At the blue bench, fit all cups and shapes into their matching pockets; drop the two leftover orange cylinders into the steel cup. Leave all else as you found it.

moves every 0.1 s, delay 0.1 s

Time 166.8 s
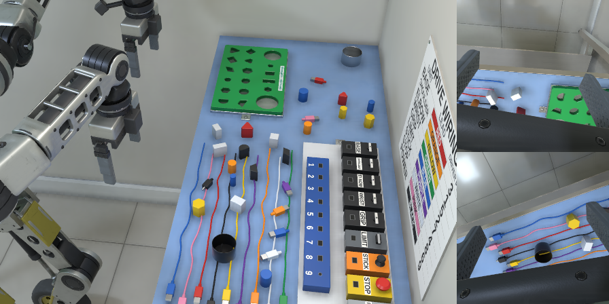C543 R449686439500600500526500596110e413641377 L450688526500600500526500596110e397636575

hold
B500500503
B500500512
B501500525
R500500501 B502500537
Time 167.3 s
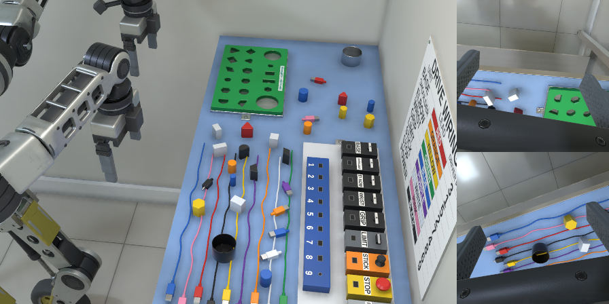C543 R450686441500600500524500597110e414641378 L448688528500600500524500597110e396636576

L500500501 B502500548
B502500557
L499500501 B502500565
R500500501 B503500571
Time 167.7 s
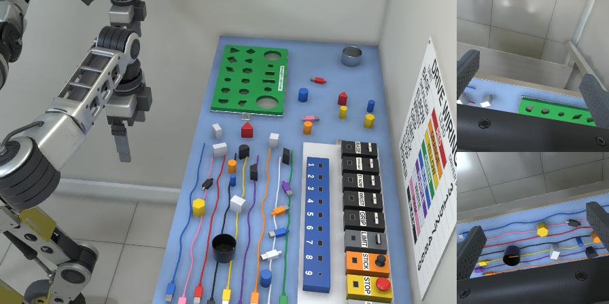C543 R452686459500600500507500600110e430641391 L436688544500600500507500600110e374636582

B503500575
B503500577
L499500500 B503501578
B503501576
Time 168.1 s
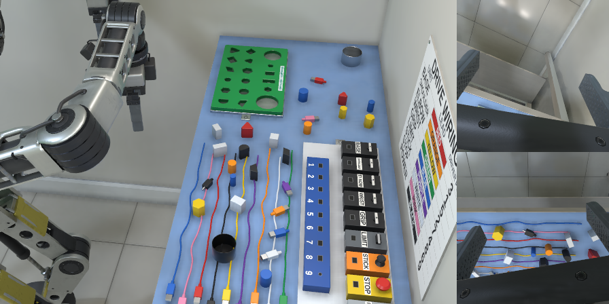C543 R452686479500600500487500599110e441641406 L418688559500600500487500599110e354636584

B503500571
B502500565
B502500557
B502500548
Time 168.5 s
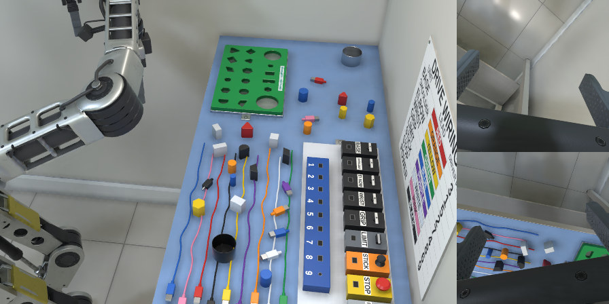C543 R446686501500600500464500593110e453641430 L395688572500600500465500594110e323637581

L501500500 B502500537
R501500499 B501500525
B500500513
R500500499 L501500500 B504500504
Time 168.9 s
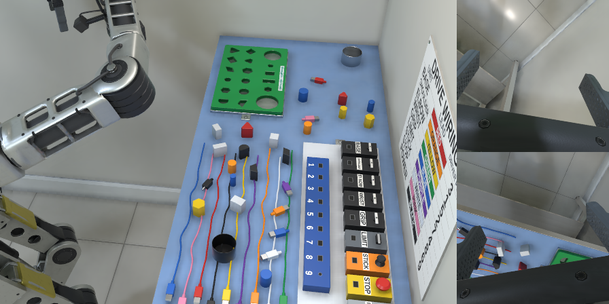C543 R443686509500600500457500590110e456641438 L387688575500600500457500590110e315636578

R500500499 B513500500
B527500500
B540500501
B550500502
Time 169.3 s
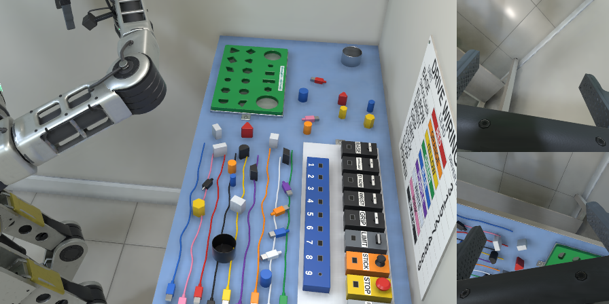C543 R449685512500600500457500590110e461641441 L393688578500600500457500590110e319636580

B557500503
B562500503
B564500502
B562500502
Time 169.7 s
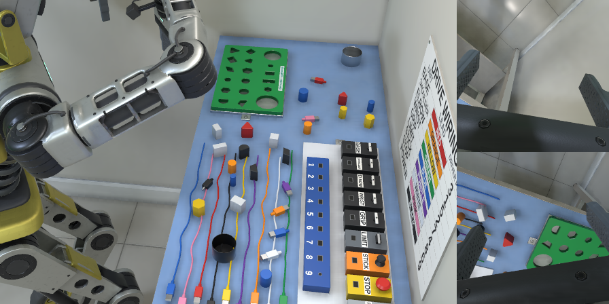C543 R472686523500600500456500590110e482641452 L415688589500600500456500590110e340636590

B557500502
B549500502
B539500501
B527500501
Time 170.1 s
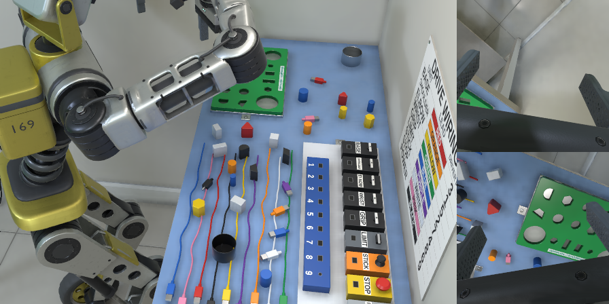C543 R493686534500600500456500590110e505641463 L436689600500600500456500590110e362636601

B513500501
B503500497
B499500489
B499500478
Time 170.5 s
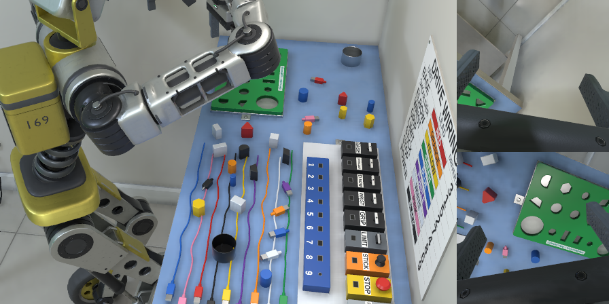C543 R497686536500600500456500590110e512641467 L441688602500600500456500590110e368636604

B500500466
R501500499 L501500499 B501500456
B501500447
R501500499 L501500499 B501500439
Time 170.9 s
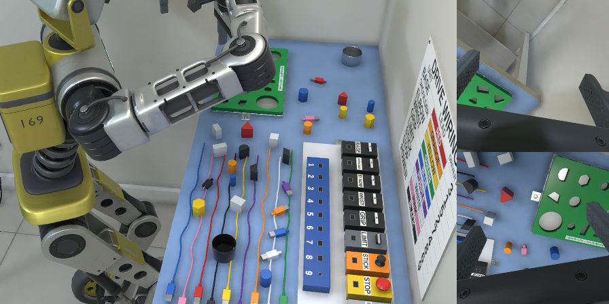C543 R502686526500600500466500594110e509641457 L453688598500600500466500594110e379636608

B500500431
B500501426
B500500423
L501500500 B500500421
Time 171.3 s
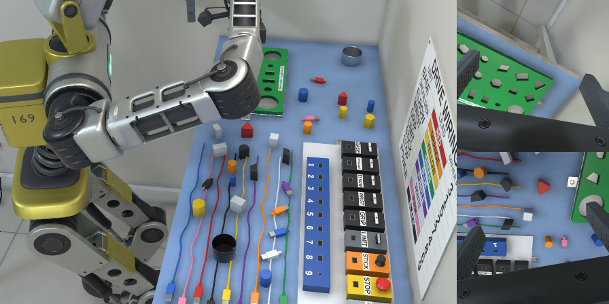C543 R509686506500600500487500599110e501641438 L475688586500600500487500599110e404636611

B500500420
R500500499 B500500421
B500500425
B500500429
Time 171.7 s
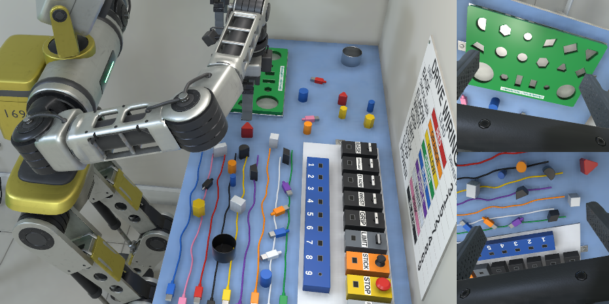C543 R510686479500600500513500599110e483641413 L499688565500600500513500599110e441635607

B500500435
L499500501 B500500443
R500500501 B500500451
B500500461
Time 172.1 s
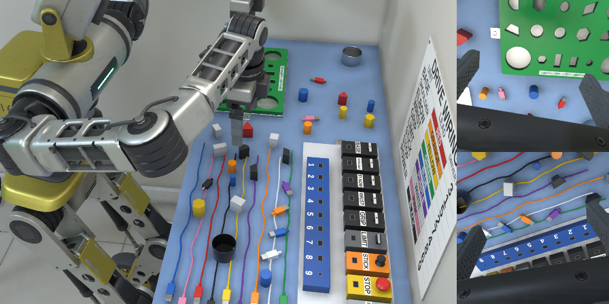C543 R508686463500600500529500596110e472641403 L511688550500600500529500596110e457635602

B500500471
B500500483
R500500501 L500500501 B500500493
hold
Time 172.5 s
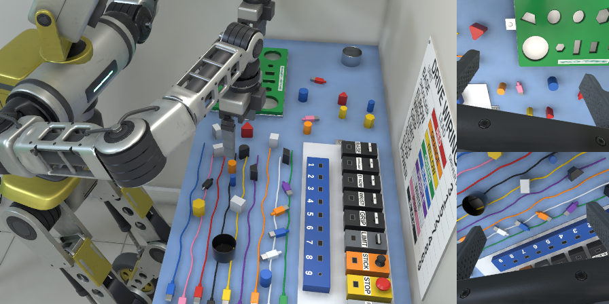C543 R506686456500600500536500593110e464641398 L515688542500600500536500593110e468636597

L500500501
hold
hold
R496503491
R491506480
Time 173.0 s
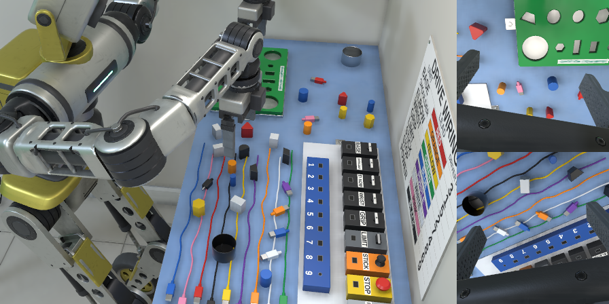C543 R506686456500600500536500593110e464641398 L515688543500600500536500593110e468636597

R484509464
R479512453
R476514448
R476514448
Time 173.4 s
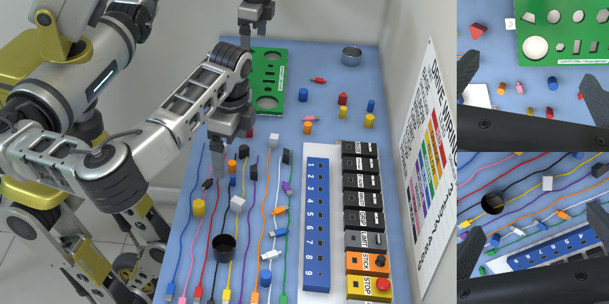C543 R499689442500600500536500593110e456645385 L515688543500600500536500593110e468636597

R476514448e460512462
R476514448e457511466
R476514447e455513470
R476514447e453514474
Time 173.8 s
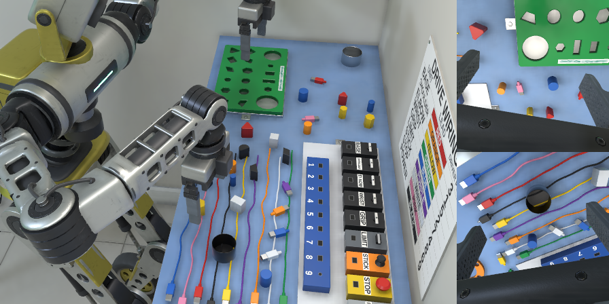C543 R489696420500600500536499593110e439650368 L515688543500600500536500593110e468636597

R476514448
R476514448
R476514448
R477514450
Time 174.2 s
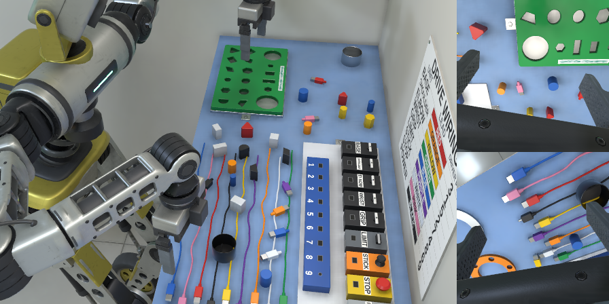C543 R478702397500600500536499593110e418657359 L515688543500600500536500593110e468636597

R482511460
R488507473
R494503487
hold
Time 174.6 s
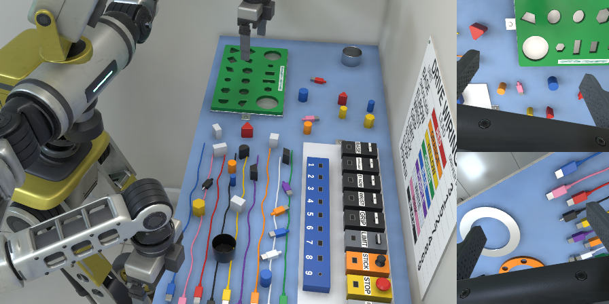C543 R470706380500600500536499593110e403661356 L515688543500600500536500593110e468636597

hold
hold
hold
hold
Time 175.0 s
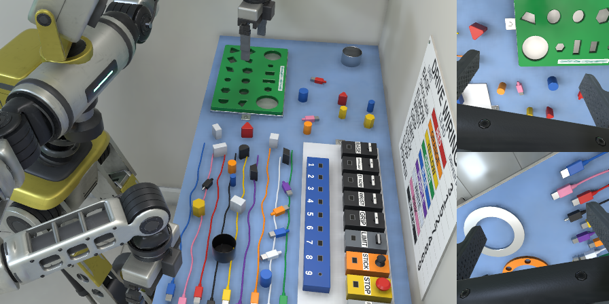C543 R470707379500600500536500593110e402662356 L515688543500600500536500593110e468636597

R501500500
hold
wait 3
L502501502500499499500
L505504506500496497500
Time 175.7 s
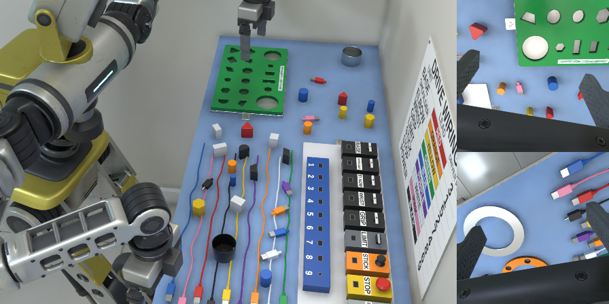C543 R470707379500600500536500593110e402662356 L515688543500600500536500593110e468636597

L508507510500494495500e494508506
L511509513500492493500e492509507
L513511515500490491500e492513508
L515513515500490490500e493517509
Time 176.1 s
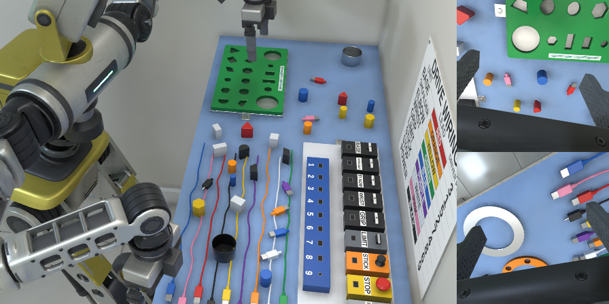C543 R470707379500600500536500593110e402662356 L519692547508600500526498597110e466639599

L517514513500490490500e494518509
L518514510499490489500e496520507
L518514507499491488500e497522507
L518513503498493488500e500522505
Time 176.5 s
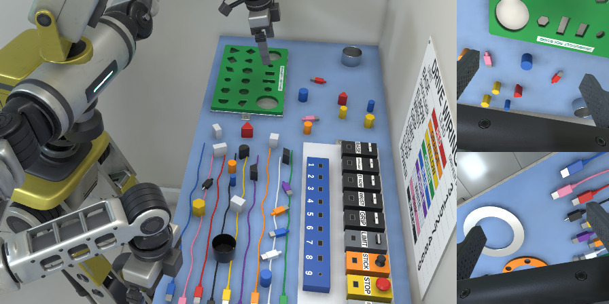C543 R470707379500600500536500593110e402662356 L526698552524597501511496599110e463647603

L517512499498494489500e502521504
L516510496498495490500e504518502
L515508493498497491500e505515501
L512506493498498492500e504511500
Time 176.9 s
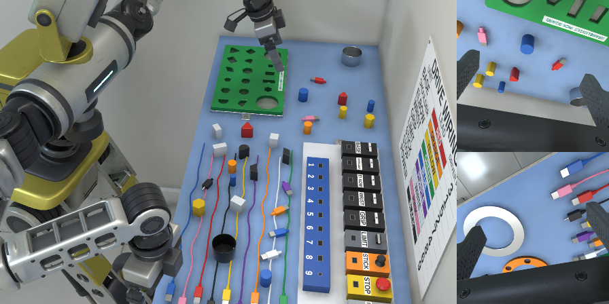C543 R470707379500600500536500593110e402662356 L534703552539592501502498600110e464656605

L509503493499499493500e503510501
L506501495499500495500
L504500497
L501501499
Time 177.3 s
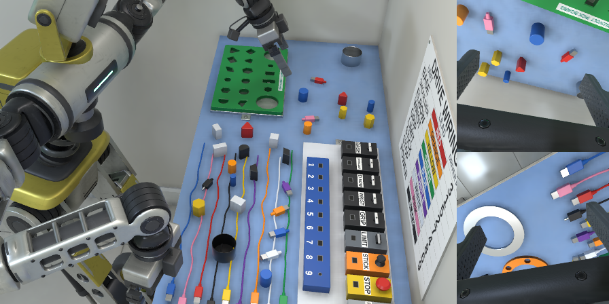C543 R470707379500600500536500593110e402662356 L537704549547588500501500600110e465660605

hold
hold
L503506501499498504460
L508514502498496508460
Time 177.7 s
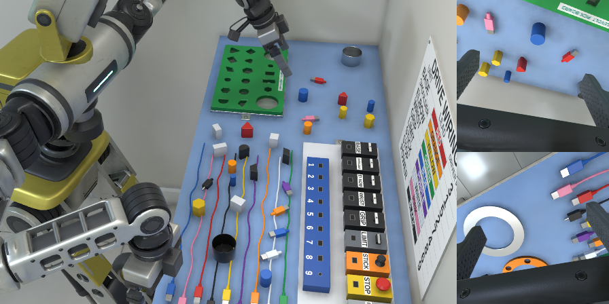C543 R470707379500600500536500593110e402662356 L537704549546589500501500600110e466660605

L516524503497492515460
L521532504497489521461
L523536503497488523500
L522535503498488522500
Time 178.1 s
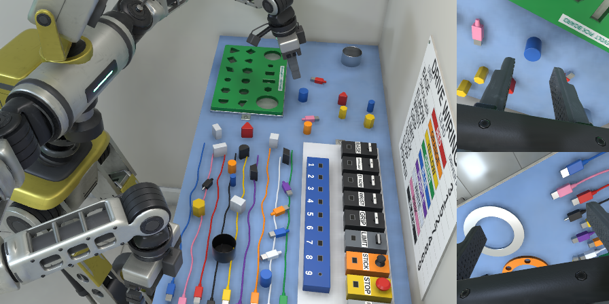C543 R470707379500600500536500593110e402662356 L545715550523597500487503599039e477670600

L516526502499490517500
L510517501500494512500
L505508502501497505500
L502502501501499501500
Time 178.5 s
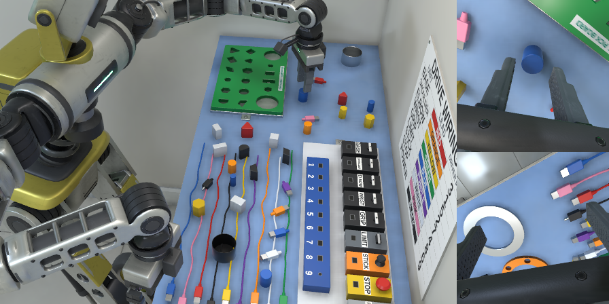C543 R470707379500600500536500593110e402662356 L551725551500600500475500597039e490681589

hold
hold
L500509500
L499517500
L499517500
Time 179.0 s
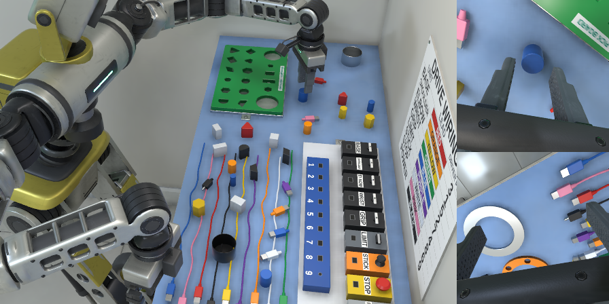C543 R470707379500600500536500593110e402662356 L551727551500600500474500597039e490681589

L500513499
L500508500
L500504500500500500461
hold
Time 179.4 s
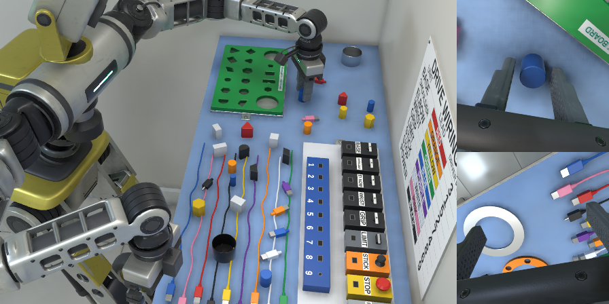C543 R470707379500600500536500593110e402662356 L551733551500600501474499597039e490683589

hold
hold
L500498500
L500488500
L497476500500502500500
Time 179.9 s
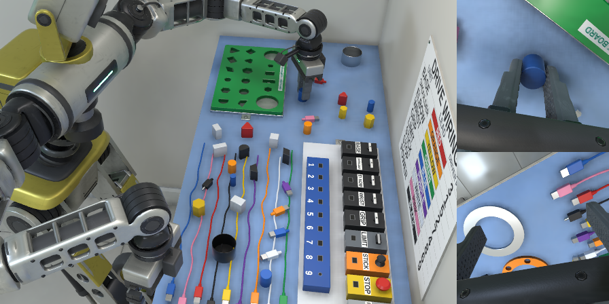C543 R470707379500600500536500593110e402662356 L551731551500600500474500597025e490682589

L483466501500505500500
L467464503500508500500
L452476504500509500500
L442492505500510501500
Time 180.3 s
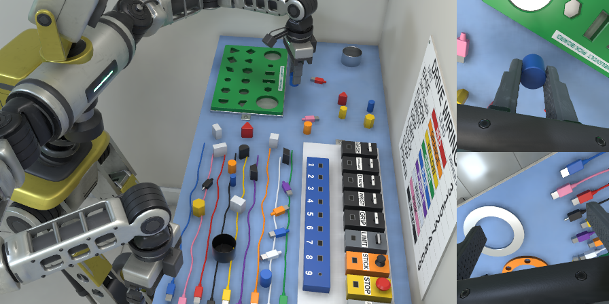C543 R470707379500600500536500593110e402662356 L541718552501600501483500599025e486678593

L437501505499510501500
L439503504499509501500
L452507503499507501500e463467511
L468510502499505501500
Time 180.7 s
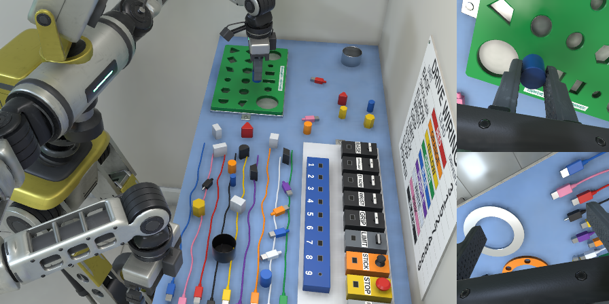C543 R470707379500600500536500593110e402662356 L514719554501600501497499600025e463658605

L484507501
hold
hold
hold
hold
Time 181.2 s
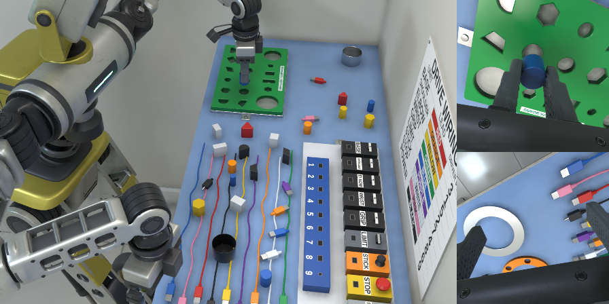C543 R470707379500600500536500593110e402662356 L510721554500600500500500600025e460655606

L500511500
L499520500
L499520500
L500515500
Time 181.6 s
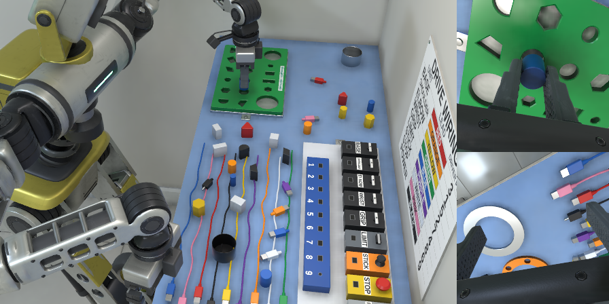C543 R470707379500600500536500593110e402662356 L510726554500600500499500600025e461656605

L501512500
L500509500
L500505500
hold
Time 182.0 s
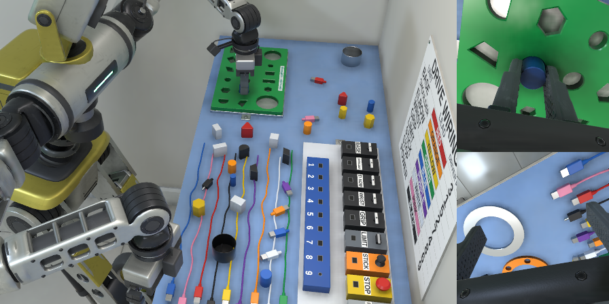C543 R470707379500600500536500593110e402662356 L510731554500600500499500600025e462657605

hold
L500501500500500500510
L500499500500500500508
L500490500
L500477500
